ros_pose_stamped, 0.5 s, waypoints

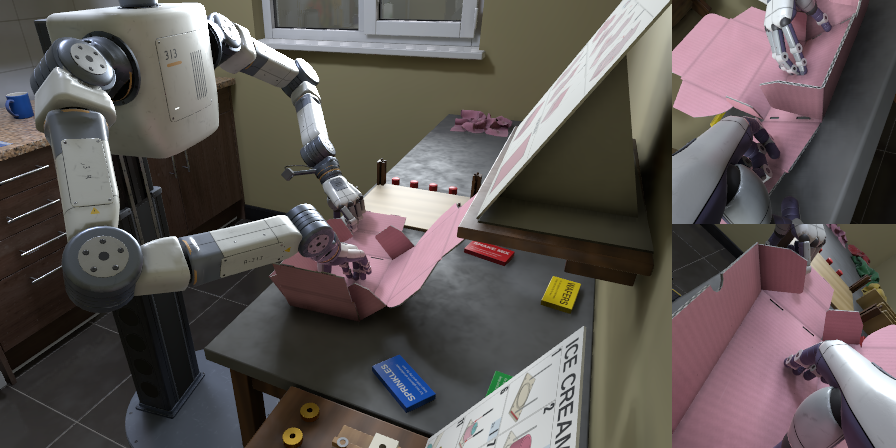R 465 -81 15, 9 2 -100, 17 98 3, 96, tips 16 -13 122, 21 104 125, 4 102 125, -12 103 122, -28 101 104. L 410 163 11, 23 -7 -97, -67 71 -22, 28, tips 16 -18 106, 16 -76 107, 6 -44 74, -10 -40 66, -22 -40 59. Base. Camera 713 -860 602, -27 84 -47, 95 30 -2
right_pose: {position: {x: 0.4649, y: -0.0814, z: 0.0148}, orientation: {x: 0.087, y: 0.995, z: 0.011, w: 0.044}}
right_gripper: {position: 0.0960}
right_thumb: {thumb_x: 0.0160, thumb_y: -0.0131, thumb_z: 0.1220}
right_index: {index_x: 0.0208, index_y: 0.1039, index_z: 0.1248}
right_middle: {middle_x: 0.0042, middle_y: 0.1024, middle_z: 0.1252}
right_ring: {ring_x: -0.0124, ring_y: 0.1030, ring_z: 0.1217}
right_little: {little_x: -0.0276, little_y: 0.1015, little_z: 0.1038}
left_pose: {position: {x: 0.4098, y: 0.1627, z: 0.0113}, orientation: {x: -0.373, y: 0.920, z: -0.079, w: 0.094}}
left_gripper: {position: 0.0277}
left_thumb: {thumb_x: 0.0161, thumb_y: -0.0175, thumb_z: 0.1063}
left_index: {index_x: 0.0162, index_y: -0.0765, index_z: 0.1074}
left_middle: {middle_x: 0.0061, middle_y: -0.0439, middle_z: 0.0745}
left_ring: {ring_x: -0.0097, ring_y: -0.0405, ring_z: 0.0662}
left_little: {little_x: -0.0215, little_y: -0.0396, little_z: 0.0594}
base: {forward: 0.0000, left: 0.0000, turn_left: 0.000}

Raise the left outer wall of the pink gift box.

right_pose: {position: {x: 0.4598, y: -0.0845, z: -0.0052}, orientation: {x: 0.082, y: 0.996, z: 0.000, w: 0.031}}
right_gripper: {position: 0.0846}
right_thumb: {thumb_x: 0.0181, thumb_y: -0.0050, thumb_z: 0.1240}
right_index: {index_x: 0.0208, index_y: 0.1029, index_z: 0.1248}
right_middle: {middle_x: 0.0072, middle_y: 0.0964, middle_z: 0.1276}
right_ring: {ring_x: -0.0125, ring_y: 0.1030, ring_z: 0.1216}
right_little: {little_x: -0.0275, little_y: 0.1015, little_z: 0.1042}
left_pose: {position: {x: 0.4289, y: 0.1992, z: 0.0151}, orientation: {x: -0.506, y: 0.840, z: -0.048, w: 0.190}}
left_thumb: {thumb_x: 0.0161, thumb_y: -0.0180, thumb_z: 0.1064}
left_index: {index_x: 0.0159, index_y: -0.0768, index_z: 0.1075}
left_middle: {middle_x: 0.0061, middle_y: -0.0439, middle_z: 0.0746}
left_ring: {ring_x: -0.0097, ring_y: -0.0397, ring_z: 0.0655}
left_little: {little_x: -0.0212, little_y: -0.0396, little_z: 0.0589}
base: {forward: 0.0000, left: 0.0001, turn_left: 0.000}
